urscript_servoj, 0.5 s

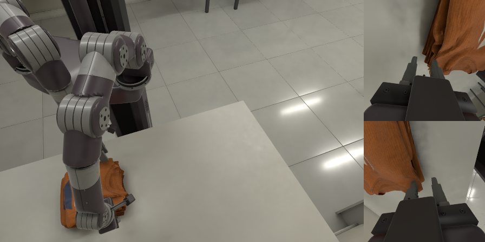R joints -55 42 44 102 0 -22 116, 243 76 891, 14 20 -97, -85 -48 -22, 35. L joints 3 56 36 61 4 40 -66, 453 199 891, -23 -6 -97, -83 -51 23, 35. Torso joints 863. Base. Camera 602 467 1732, -57 -11 -82, -19 98 0
servoj([-0.9669, 0.7287, 0.7710, 1.7748, -0.0054, -0.3816, 2.0211]) # right
rq_move(160) # right
servoj([0.0510, 0.9766, 0.6273, 1.0659, 0.0747, 0.7048, -1.1464]) # left
rq_move(161) # left
set_torso([0.863])
set_base([0.000, 0.000, 0.0000])

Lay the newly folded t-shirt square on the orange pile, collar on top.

servoj([-0.9646, 0.6247, 0.7002, 1.8509, 0.0071, -0.1652, 2.0061]) # right
servoj([0.0390, 0.8176, 0.6737, 1.1688, 0.0408, 0.5991, -1.1068]) # left
set_base([0.000, 0.000, -0.0001])
